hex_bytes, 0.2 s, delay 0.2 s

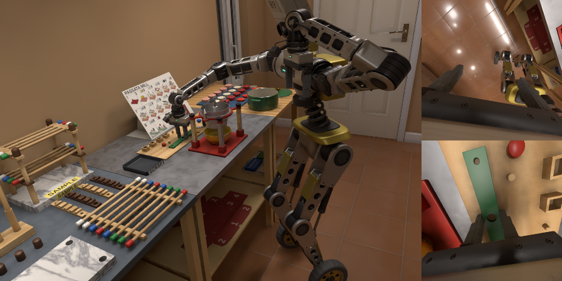R -216 684 1531, 2 100 4, -86 0 50, 32. L 248 319 1008, 0 100 0, -21 0 98, 110. Base. Camera 709, -4 43 90, 100 10 0

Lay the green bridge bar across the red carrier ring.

7FF8007B6800800800CDD800800800800800800000800800800
